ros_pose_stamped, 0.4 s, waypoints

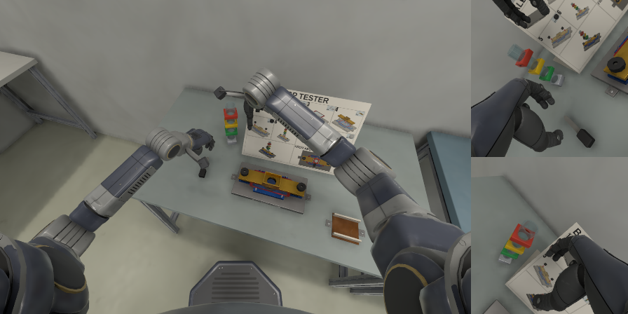R 611 -50 231, 0 -1 -100, 100 -3 0, 70, tips 15 4 124, 23 89 125, 6 89 125, -10 40 66, -21 39 59. L 526 117 135, 13 6 -99, -83 56 -7, 46, tips 15 -16 124, 23 -77 126, 6 -77 125, -10 -40 66, -21 -39 59. Base. Head 0 56. Camera 106 0 734, 56 0 -83, 0 -100 0
right_pose: {position: {x: 0.6107, y: -0.0495, z: 0.2311}, orientation: {x: 0.717, y: 0.697, z: -0.003, w: 0.001}}
right_gripper: {position: 0.0696}
right_thumb: {thumb_x: 0.0147, thumb_y: 0.0044, thumb_z: 0.1245}
right_index: {index_x: 0.0235, index_y: 0.0890, index_z: 0.1253}
right_middle: {middle_x: 0.0060, middle_y: 0.0890, middle_z: 0.1252}
right_ring: {ring_x: -0.0095, ring_y: 0.0399, ring_z: 0.0664}
right_little: {little_x: -0.0210, little_y: 0.0392, little_z: 0.0592}
left_pose: {position: {x: 0.5255, y: 0.1172, z: 0.1355}, orientation: {x: -0.470, y: 0.880, z: -0.004, w: 0.070}}
left_gripper: {position: 0.0457}
left_thumb: {thumb_x: 0.0146, thumb_y: -0.0164, thumb_z: 0.1241}
left_index: {index_x: 0.0234, index_y: -0.0769, index_z: 0.1257}
left_middle: {middle_x: 0.0061, middle_y: -0.0775, middle_z: 0.1254}
left_ring: {ring_x: -0.0096, ring_y: -0.0401, ring_z: 0.0659}
left_little: {little_x: -0.0214, little_y: -0.0387, little_z: 0.0594}
base: {forward: 0.0000, left: 0.0000, turn_left: 0.000}
head: {pan: -0.001, tilt: 0.977}

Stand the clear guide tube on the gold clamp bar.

right_pose: {position: {x: 0.6753, y: 0.0054, z: 0.2724}, orientation: {x: 0.661, y: 0.750, z: -0.002, w: 0.000}}
right_gripper: {position: 0.0697}
right_thumb: {thumb_x: 0.0155, thumb_y: 0.0048, thumb_z: 0.1244}
right_index: {index_x: 0.0234, index_y: 0.0892, index_z: 0.1253}
right_middle: {middle_x: 0.0060, middle_y: 0.0895, middle_z: 0.1251}
right_ring: {ring_x: -0.0096, ring_y: 0.0400, ring_z: 0.0665}
right_little: {little_x: -0.0208, little_y: 0.0391, little_z: 0.0592}
left_pose: {position: {x: 0.5182, y: 0.1249, z: 0.1177}, orientation: {x: -0.257, y: 0.957, z: -0.012, w: 0.134}}
left_gripper: {position: 0.0461}
left_thumb: {thumb_x: 0.0147, thumb_y: -0.0171, thumb_z: 0.1241}
left_index: {index_x: 0.0234, index_y: -0.0770, index_z: 0.1257}
left_middle: {middle_x: 0.0061, middle_y: -0.0766, middle_z: 0.1253}
left_ring: {ring_x: -0.0096, ring_y: -0.0403, ring_z: 0.0654}
left_little: {little_x: -0.0213, little_y: -0.0386, little_z: 0.0594}
base: {forward: -0.0003, left: 0.0001, turn_left: 0.000}
head: {pan: 0.005, tilt: 0.974}
